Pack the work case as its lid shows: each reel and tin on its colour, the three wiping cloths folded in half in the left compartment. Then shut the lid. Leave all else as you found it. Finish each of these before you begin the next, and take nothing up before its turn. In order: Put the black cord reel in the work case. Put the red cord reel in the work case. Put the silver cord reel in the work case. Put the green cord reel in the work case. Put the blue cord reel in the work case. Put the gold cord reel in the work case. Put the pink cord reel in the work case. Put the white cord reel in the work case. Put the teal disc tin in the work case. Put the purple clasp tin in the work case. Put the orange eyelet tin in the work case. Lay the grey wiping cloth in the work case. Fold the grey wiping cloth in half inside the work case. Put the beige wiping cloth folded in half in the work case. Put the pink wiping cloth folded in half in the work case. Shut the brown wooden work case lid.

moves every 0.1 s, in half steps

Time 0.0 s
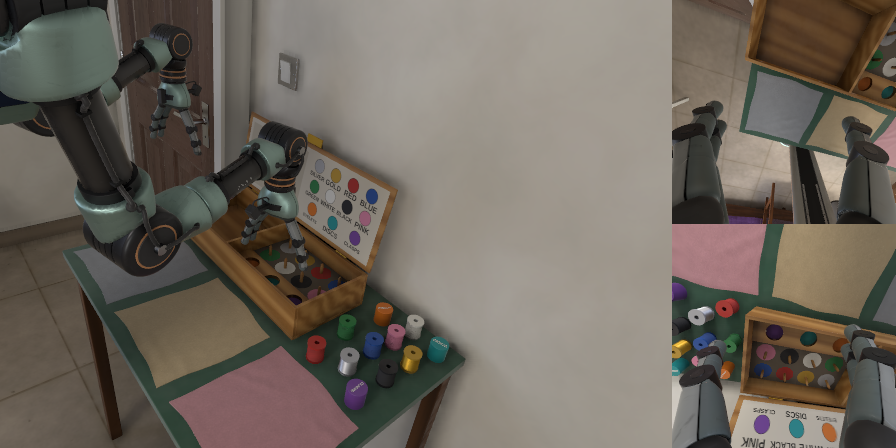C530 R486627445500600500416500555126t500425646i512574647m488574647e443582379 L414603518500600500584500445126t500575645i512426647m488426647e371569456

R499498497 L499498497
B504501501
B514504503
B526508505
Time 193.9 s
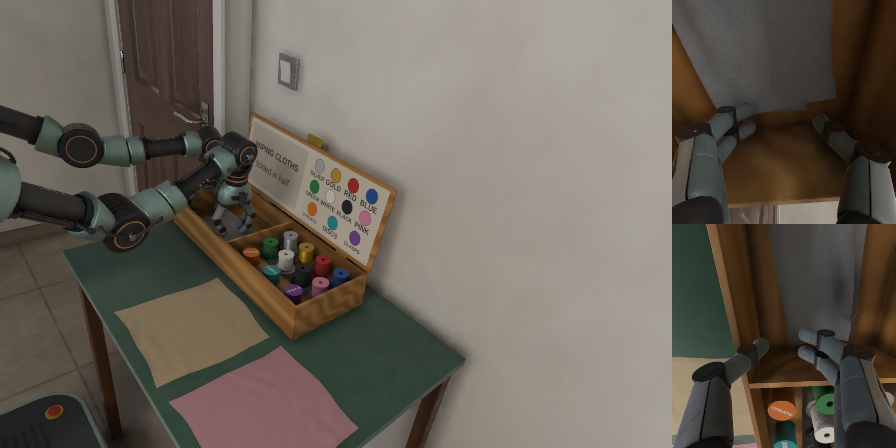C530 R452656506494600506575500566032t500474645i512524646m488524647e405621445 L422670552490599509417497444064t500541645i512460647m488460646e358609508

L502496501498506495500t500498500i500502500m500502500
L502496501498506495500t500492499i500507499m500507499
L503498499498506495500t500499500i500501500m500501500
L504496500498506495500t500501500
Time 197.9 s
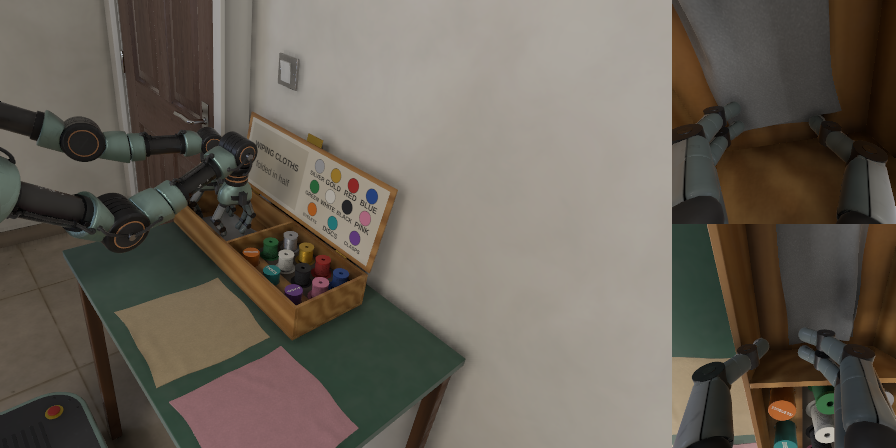C530 R452656506494600506575500566032t500474645i512524646m488524647e405621445 L427673553501600502411502454075t500537645i512444647m488446646e357606512

Li500495500
L496502499i500496500m500496500
Li500496500m500496500
Li500496500
Li500496500m500496500
Li500496500m500496500
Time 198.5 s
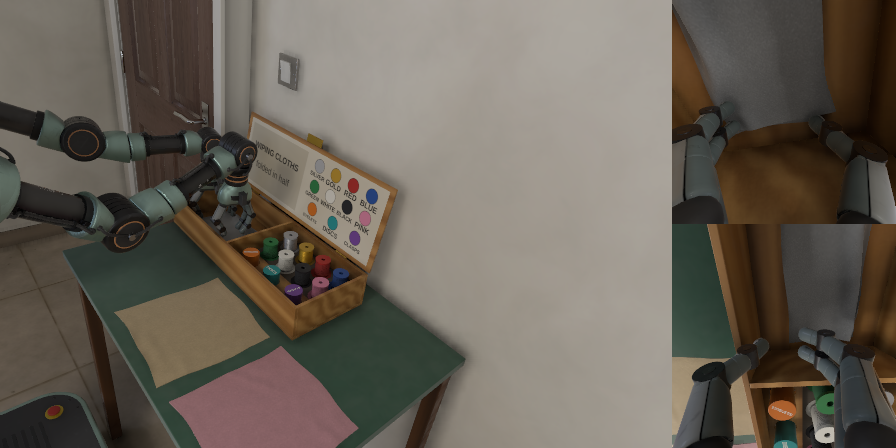C530 R452656506494600506575500566032t500474645i512524646m488524647e405621445 L427673553501600502411502454080t500536645i512438647m488441647e357606512

Li500496500m500496500
Li500496500m500496500
Li500495500m500496500
Li500496499m500496500
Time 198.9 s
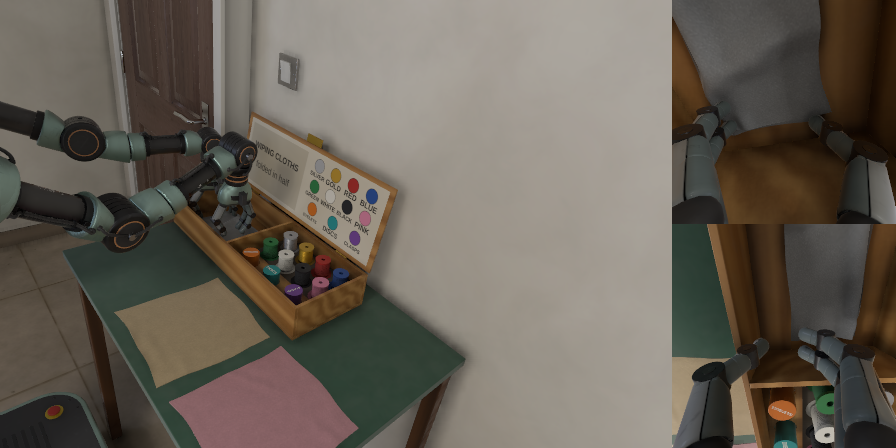C530 R452656506494600506575500566032t500474645i512524646m488524647e405621445 L427673553501600502411502454084t500537645i512433647m488437647e357606512

Lm500496500
Lm500496500
Lm500496500
hold
L497500497
L497492497
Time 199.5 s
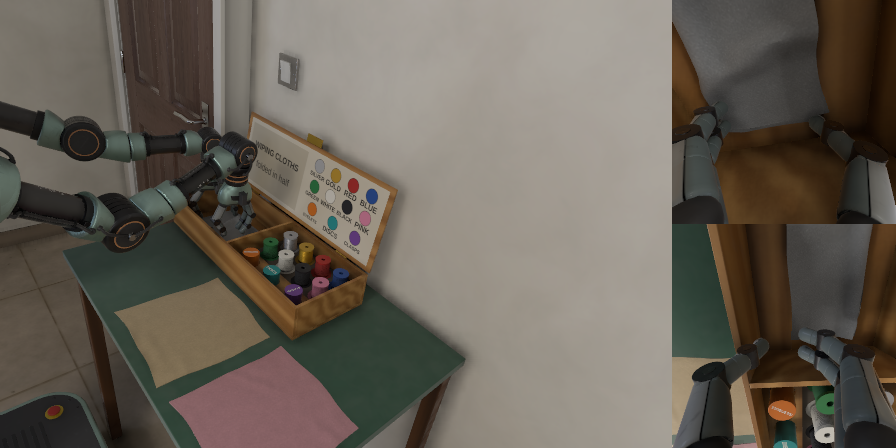C530 R452656506494600506575500566032t500474645i512524646m488524647e405621445 L427673553501600502411501454088t500537645i512431646m488431647e357606512

L494482498
L494474498
L495470496
L498470495499496497500
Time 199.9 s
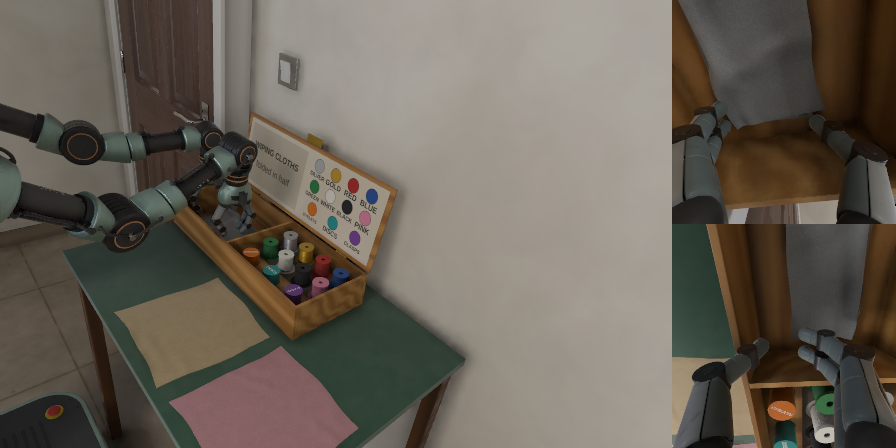C530 R452656506494600506575500566032t500474645i512524646m488524647e405621445 L426668553501600502411502454089t500537645i512431646m488431647e357608511

L495472496499490497500
L495474496499488497500
L494474493498486495500
L494474493498484495500
